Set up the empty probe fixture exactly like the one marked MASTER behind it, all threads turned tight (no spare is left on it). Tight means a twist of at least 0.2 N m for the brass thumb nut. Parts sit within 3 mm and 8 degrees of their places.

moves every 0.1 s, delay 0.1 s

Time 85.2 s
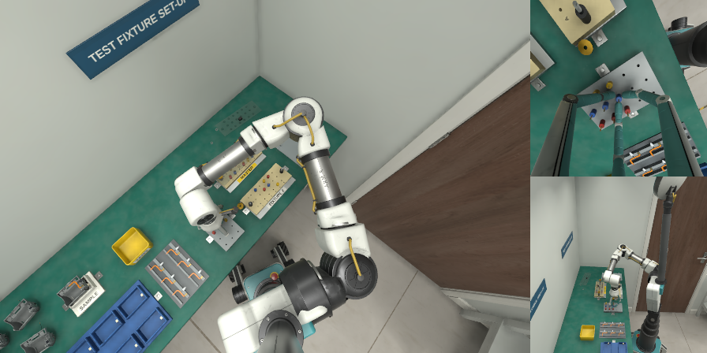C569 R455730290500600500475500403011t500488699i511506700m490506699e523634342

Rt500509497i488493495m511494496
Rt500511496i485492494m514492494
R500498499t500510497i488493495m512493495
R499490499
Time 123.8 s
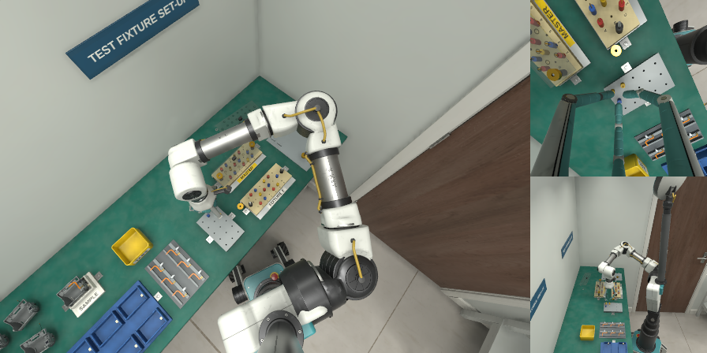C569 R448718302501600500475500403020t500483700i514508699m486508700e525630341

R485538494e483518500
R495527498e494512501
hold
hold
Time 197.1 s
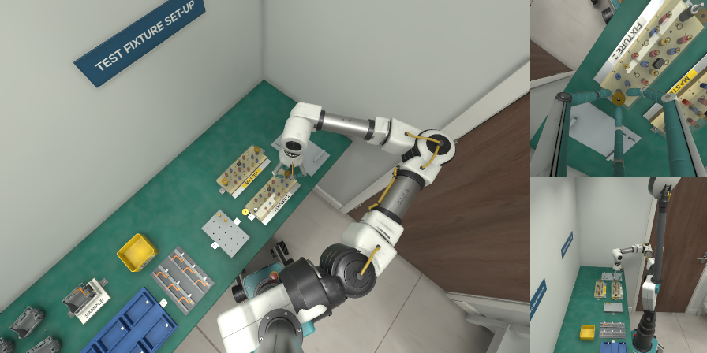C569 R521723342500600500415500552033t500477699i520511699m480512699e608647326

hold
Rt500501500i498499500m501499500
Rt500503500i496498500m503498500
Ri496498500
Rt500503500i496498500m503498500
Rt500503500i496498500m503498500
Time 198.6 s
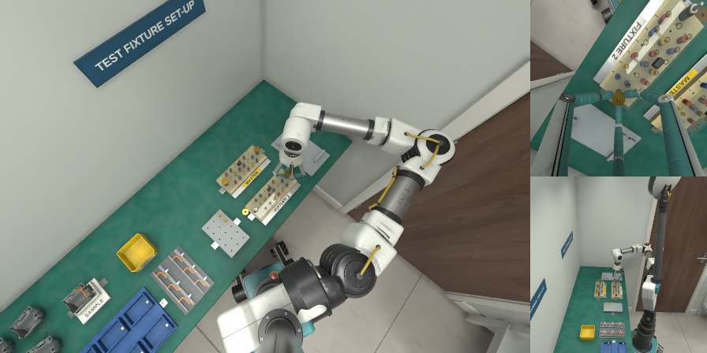C569 R521723342500600500422500563019t500484698i515508699m488509699e608647326

R499498498500568500500t500516495i477487491m519486491e500499499
R499498498500570500500m520485491
R498498498500570500500
R499498498500571500500m520485491e501497498
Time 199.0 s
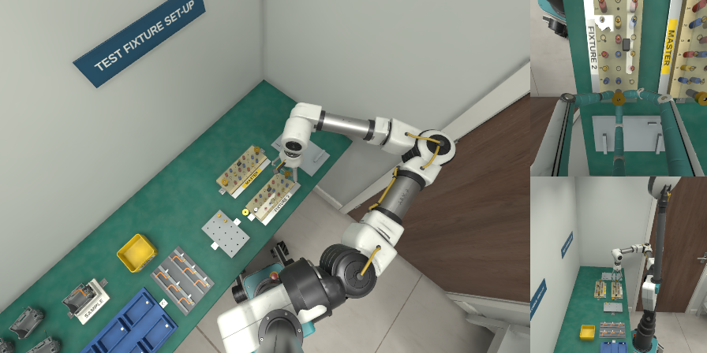C569 R521723341500600500488500599019t500484698i514508699m487508699e608647325

R499498498500571500500t500518493i476486489m522484489
R499498498500571499500t500520493i474484488m525482488
R498498498500570500500
R498498499500570500500i473484488
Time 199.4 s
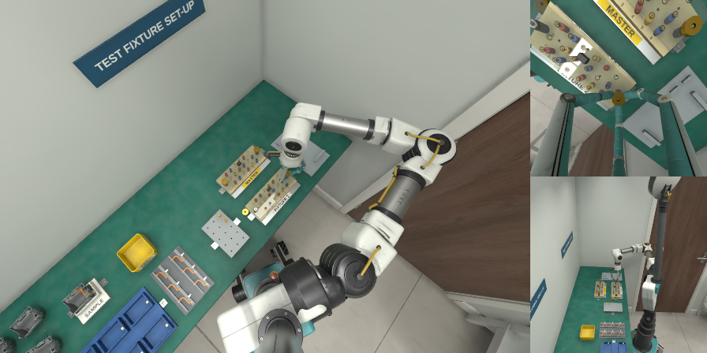C569 R520723341500600500565500576018t500484698i514509699m487508699e607647326

R499498499501570500500e502499498
R499498499501571500500t500519493i474484488m524482488
R498498499500571500500
R499498499500571500500
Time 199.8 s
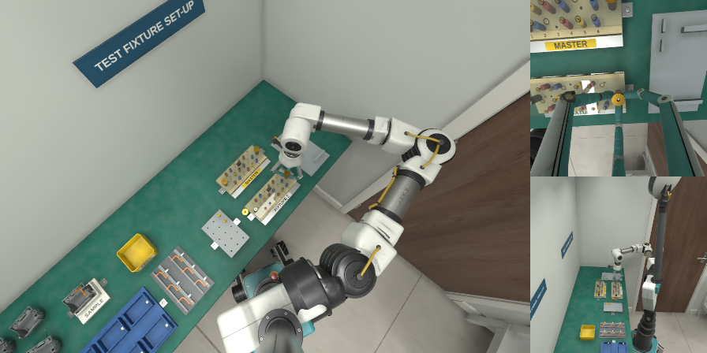C569 R520723341500600500600500505018t500484698i513509699m487508699e607646326

R499498499500571500500e503500498
R499498499500571500500
R499498499500571500500
R499498499500570500500e502498498
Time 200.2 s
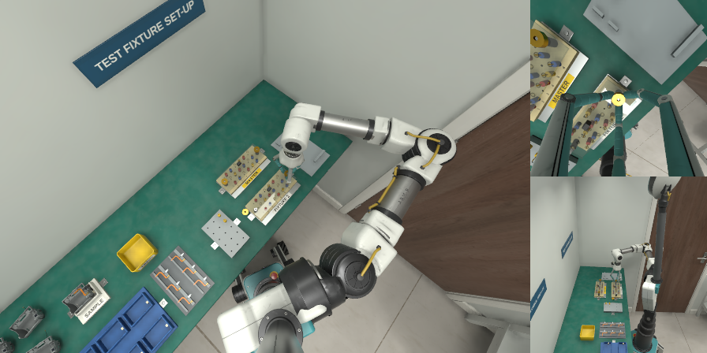C569 R520723341500600500572500431018t500484698i513509699m487508699e607646326

R499498499500570500500i474483488m524481488
R499498499500570500500
R499498499500571500500
R499498499500571499500e502498499
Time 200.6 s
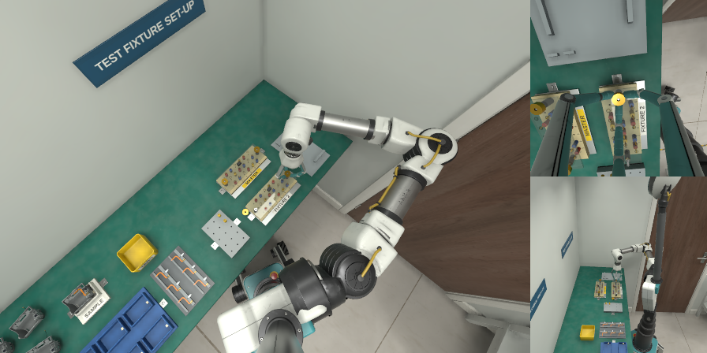C569 R520723341500600500499500400018t500484698i514508699m487508699e607645325

R499498499500571499500
R499498499500571499500
R500498499500571500500
R500498499501571500500e504498497
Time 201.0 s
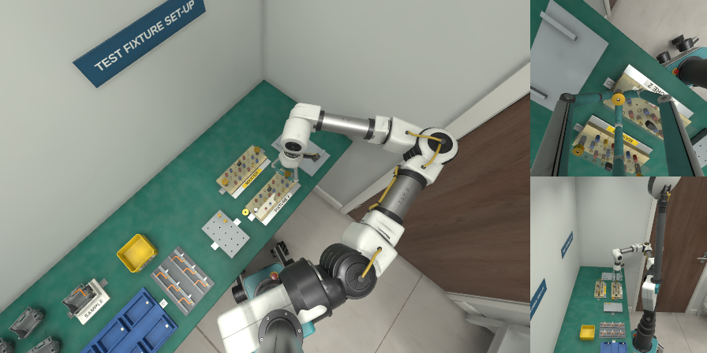C569 R520723341500600500426500433018t500484698i514508699m487507699e607645326

R500498499501567500500t500520493m523480488
R500498499500548500500
hold
hold
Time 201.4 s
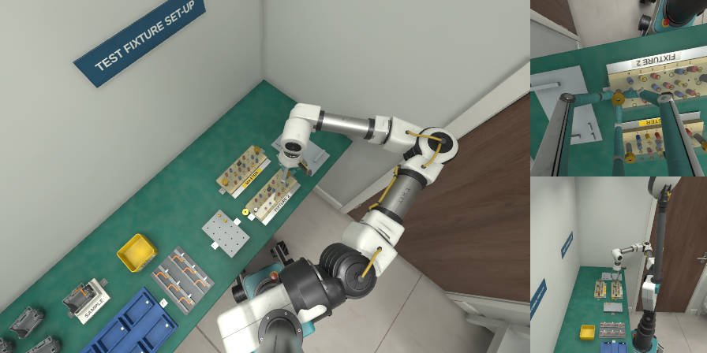C569 R520723341500600500400500496018t500484698i514508699m487507699e607644326

hold
hold
R500497498500496500500t500515495i480487492m518485492
R500497498501490500500t500505499i493496498m506495498
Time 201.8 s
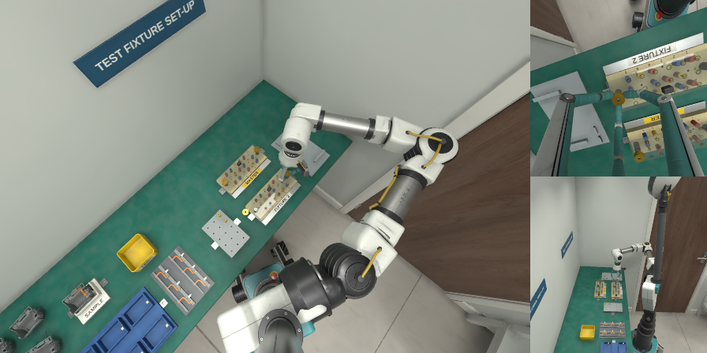C569 R520723341500600500400500498019t500483698i514508699m487507699e608644325

R500497498501478500500t500499500i501500500m499500500
R499497499501465499500t500499500i501500500m499501500
R499497499500450499500t500498499i501500499
R499498499500439500500t500498499i502501499m500501499e501501499
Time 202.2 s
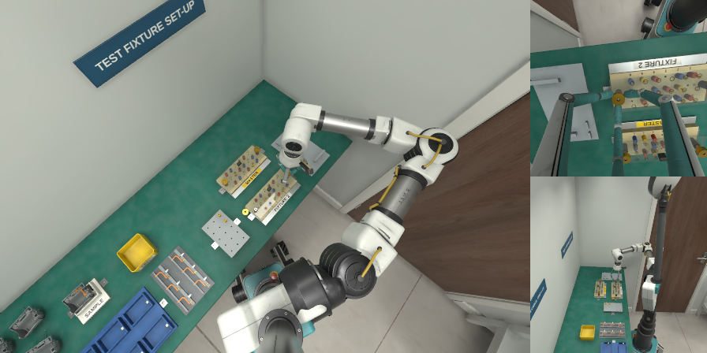C569 R520723341500600500407500464023t500481698i515510699m484508699e607645326

R499499499500433500500t500497500i503501500m498502500
R500499498500431500500t500499500i502501500m498502499
R499499499500430500500t500500501i502501501m497502500e502502499
R499499499500430500500t500499501i502501500
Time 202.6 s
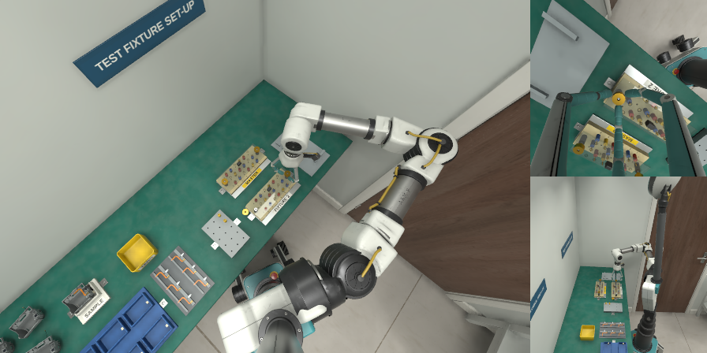C569 R520722341500600500459500409028t500479698i518511699m482510699e607645326

R499499499500430500500t500498501m498501501
R500498498500430500500e503501498
R500499498500430500500
R500499499500430500500
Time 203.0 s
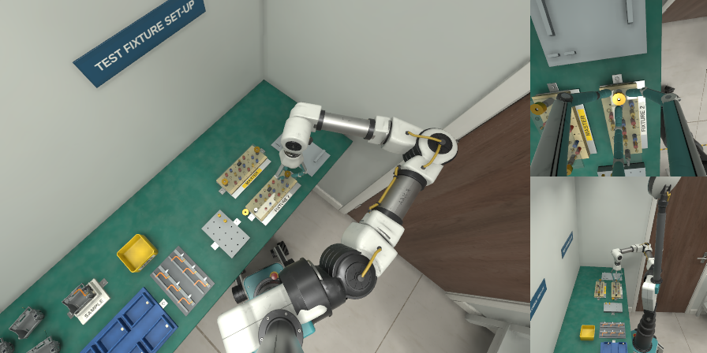C569 R521722341500600500538500408032t500477699i519511699m480511699e607645325

R499499499500430500500t500499500m500501500
R499499499500430500500e502503499
R499498499500430500500
R500499498500430500500
